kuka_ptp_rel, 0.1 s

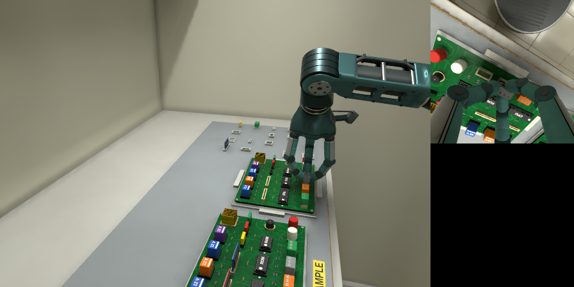R joints 8 1 95 -41 -100 -89, 366 -110 57, 0 0 -100, 26 97 0, 10, tips 0 -12 151, 12 7 152, -13 7 152. Torso joints 826. Base. Camera 560 524 388, 1 -92 -38, -100 -1 0

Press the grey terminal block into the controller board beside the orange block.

PTP_REL {A1 -0.09, A2 0.10, A3 -0.24, A4 0.01, A5 0.05, A6 0.16}
GRIP(0.5)
